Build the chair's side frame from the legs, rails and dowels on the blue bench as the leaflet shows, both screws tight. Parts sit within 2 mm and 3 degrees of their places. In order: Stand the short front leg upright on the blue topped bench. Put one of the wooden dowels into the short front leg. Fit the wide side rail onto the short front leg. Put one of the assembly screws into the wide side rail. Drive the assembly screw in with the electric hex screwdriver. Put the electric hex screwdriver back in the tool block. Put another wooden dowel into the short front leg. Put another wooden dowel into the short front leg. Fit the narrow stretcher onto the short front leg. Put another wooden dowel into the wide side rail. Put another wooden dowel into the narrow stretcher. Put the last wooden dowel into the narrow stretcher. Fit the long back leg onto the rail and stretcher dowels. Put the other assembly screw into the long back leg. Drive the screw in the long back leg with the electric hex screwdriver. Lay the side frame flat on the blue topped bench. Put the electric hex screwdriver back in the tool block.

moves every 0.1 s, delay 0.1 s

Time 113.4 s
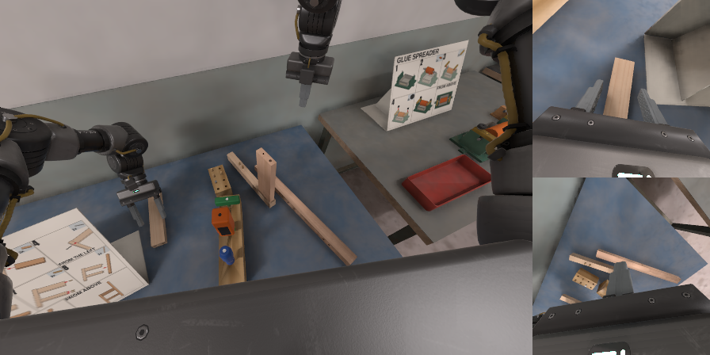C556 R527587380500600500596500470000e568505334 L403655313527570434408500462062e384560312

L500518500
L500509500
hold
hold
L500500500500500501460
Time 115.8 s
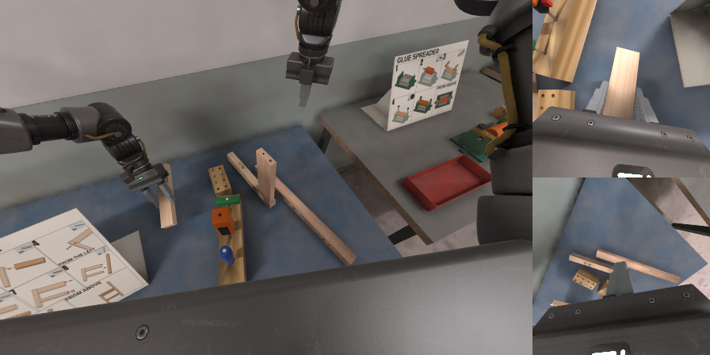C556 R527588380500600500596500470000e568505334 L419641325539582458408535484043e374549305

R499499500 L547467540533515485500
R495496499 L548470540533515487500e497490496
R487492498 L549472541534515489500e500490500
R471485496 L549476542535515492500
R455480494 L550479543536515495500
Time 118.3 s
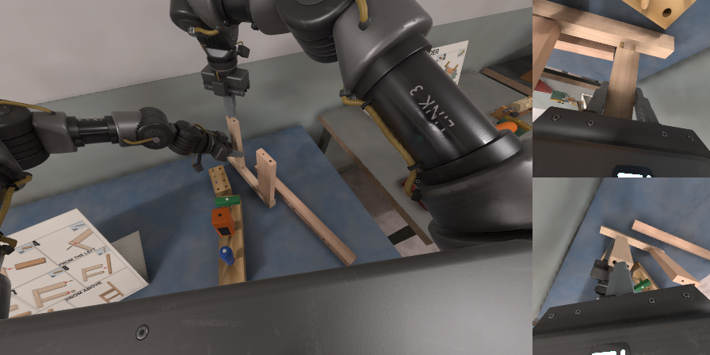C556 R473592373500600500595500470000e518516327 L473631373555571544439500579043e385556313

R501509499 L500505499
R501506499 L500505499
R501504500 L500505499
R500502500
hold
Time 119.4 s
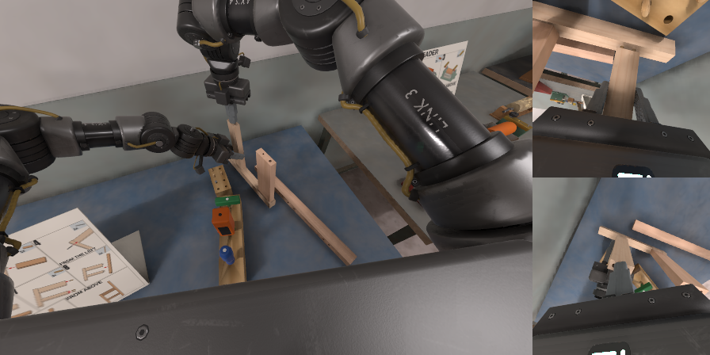C556 R473598374500600500595500470000e519520329 L473634374556570544438499579043e386559314

R500516502 L500518500
R499518502 L500519500498500502500
R499519502499500499500 L500519500
R499519502 L500519500
R499519502
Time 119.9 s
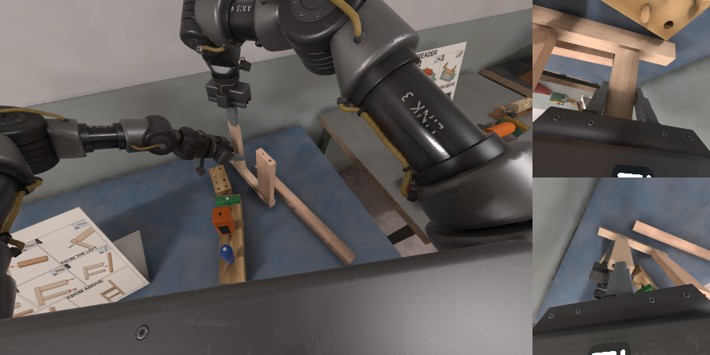C555 R473600375500600501595501469000e518522331 L473636375556570544438499579043e387560315

L500518500
hold
hold
R499507502 L499508500499500502500
R500499502 L499502500499500501516
R500497502 L499500500
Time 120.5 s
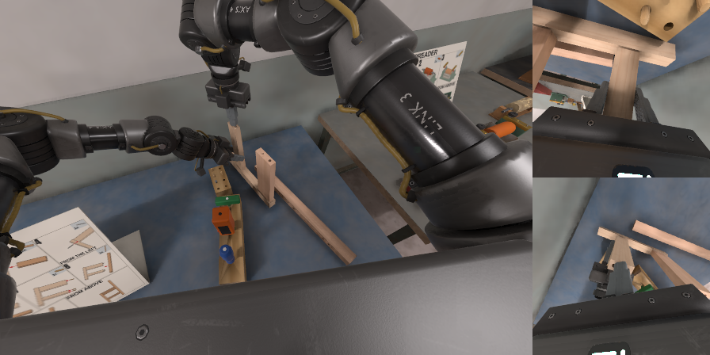C556 R473600374500600500595500469000e518522330 L473636374556570544438499579043e386560314

hold
hold
hold
hold
L500500500
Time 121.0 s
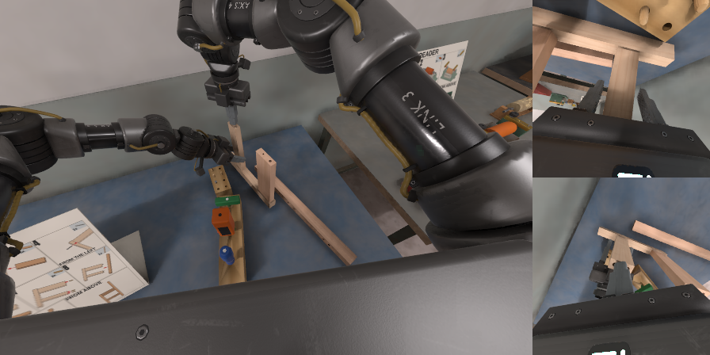C556 R473599374500600500595500469000e518521329 L473636373555571544438499579059e386559314

R500496500 L498498498
R503491498 L495494495
R513487492500496500500 L489486491
R527487485500492500500e543473509 L484481488500502503500
R543493477500487500500 L479483489499507511500
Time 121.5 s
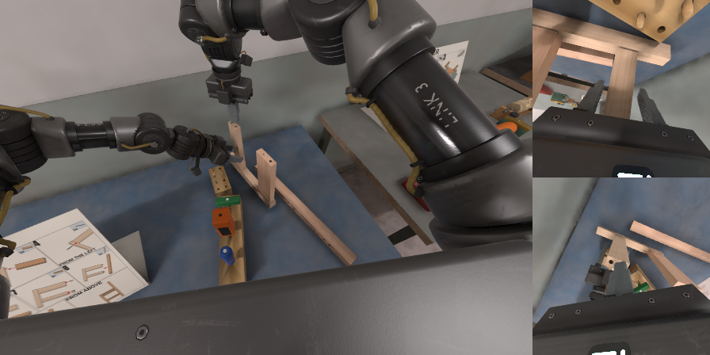C556 R477596372500600500596500473000e522518329 L470633371555571544438499579059e384558312

R555503470500484500500 L478490490498513519500e507460505
R561512468500482501500 L476498493497518525500
R561518468499481501500 L473506494495522528460
R560521467499481500500 L472512494493525529460
R559523467499481499500e559502502 L472516494491526528460
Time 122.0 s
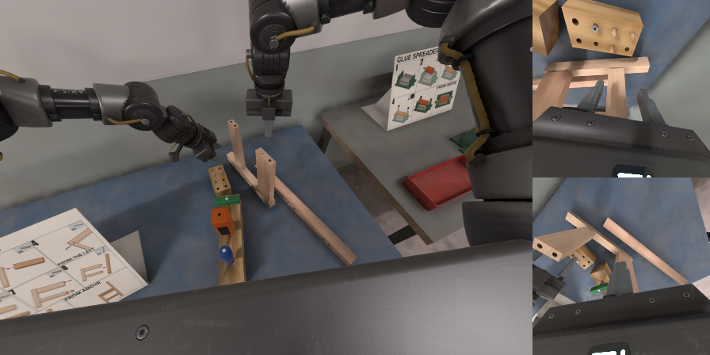C556 R504599357499600501600501501000e555508336 L457630366535590527466486593054e387540314

R559525468499482499500e555504499 L475519494490526526471
R558527468499482500500e552509497 L478519495489525524500e548498518
R557530468499482500500 L484519496490520519500e541509515
R557531469500481500500 L489517497492515514500e531513511
R555532470500481499500 L494513498496508507500e516512506
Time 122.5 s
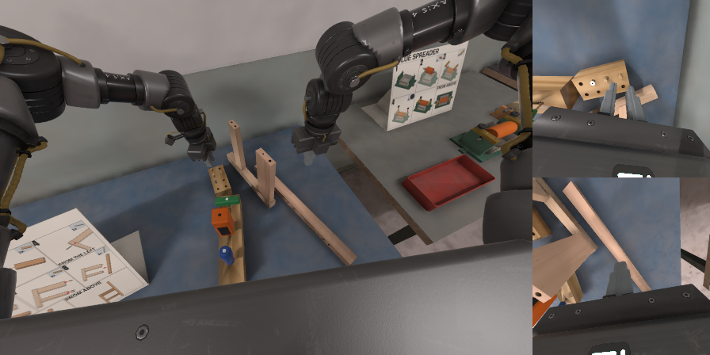C556 R533613341499600500595500533000e584512335 L447639364504600503509497600017e407536322

R553534470500481499500 L497508498498503503500e507511503
R550536471499482499500e551540491
R547536474499484500500
R535528481500488500500 L501500501
R521517489500492499500
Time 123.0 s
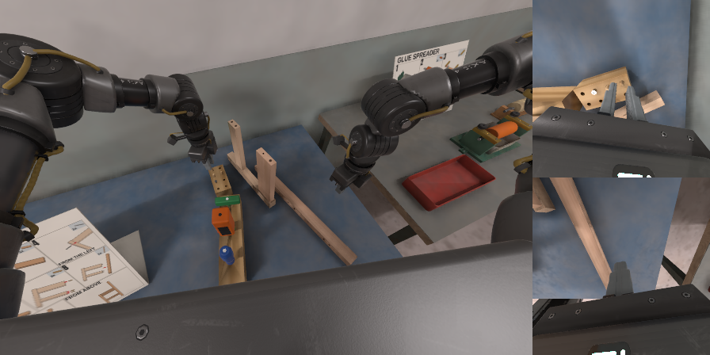C556 R558630327499600500580500560000e609528331 L446642363500600500514500599017e411540324

R508508495
R502502498
hold
hold
hold
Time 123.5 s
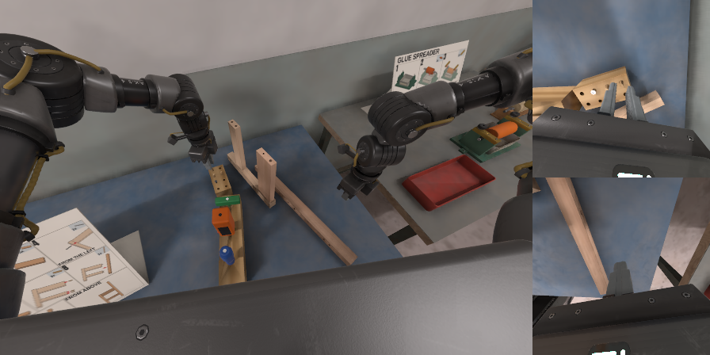C556 R562633325500600500577500564000e614532329 L446642364500600500514500599017e412540324

hold
L500504499
L501508499
L501513499
L501515500
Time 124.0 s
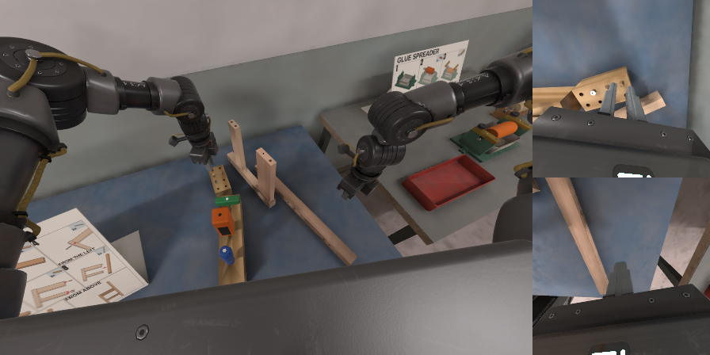C556 R562633325501600500577500564000e614532329 L446644363500600500514500599017e412541324

L501515500
L500511500
hold
L500502500
R500500500 L500500500
